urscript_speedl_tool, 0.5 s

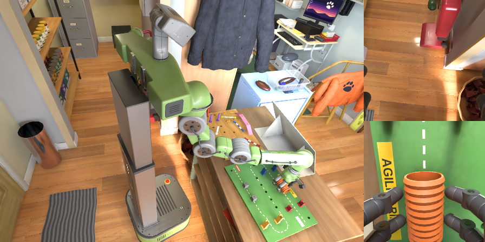R 619 1042 587, 0 100 0, -94 0 -35, 47, tips 18 -32 146, 18 32 146, -18 32 146, -18 -31 146. L -287 778 1415, -16 87 47, 95 0 32, 126, tips 18 74 147, 18 -74 147, -18 -74 147, -18 74 147. Base. Camera 1093, 4 70 71, 100 -6 0

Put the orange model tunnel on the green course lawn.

speedl(in_tool([-0.001, 0.000, -0.034, 0.00, 0.00, 0.00]), a=5) # right
rq_move(151) # right
set_thumb([0.000, 0.000, 0.000]) # right
set_index([0.000, 0.000, 0.000]) # right
set_middle([0.000, 0.000, 0.000]) # right
set_ring([0.000, 0.000, 0.000]) # right
speedl(in_tool([0.000, 0.000, 0.000, 0.00, 0.00, 0.00]), a=5) # left
rq_move(0) # left
set_thumb([0.000, 0.000, 0.000]) # left
set_index([0.000, 0.000, 0.000]) # left
set_middle([0.000, 0.000, 0.000]) # left
set_ring([0.000, 0.000, 0.000]) # left
set_base([0.000, 0.000, 0.000])
